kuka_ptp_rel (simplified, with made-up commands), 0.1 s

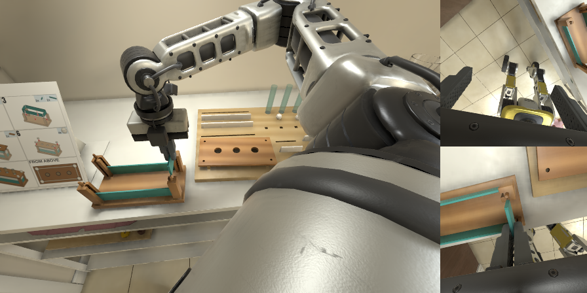R joints 104 52 -108 122 -85 79 113, 364 -185 997, -1 2 -100, -70 -71 0, 4. L joints 145 40 -112 101 132 -98 56, 365 171 1254, 0 0 -100, 0 -100 0, 110. Torso joints 462. Base. Head -49 48. Camera 92 -60 1333, 44 -51 -74, -76 -65 0

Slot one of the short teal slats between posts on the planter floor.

R: PTP_REL {A1 -0.24, A2 -0.01, A3 -0.12, A4 -0.08, A5 -0.27, A6 -0.18, A7 -0.03}
R: GRIP(0.0)
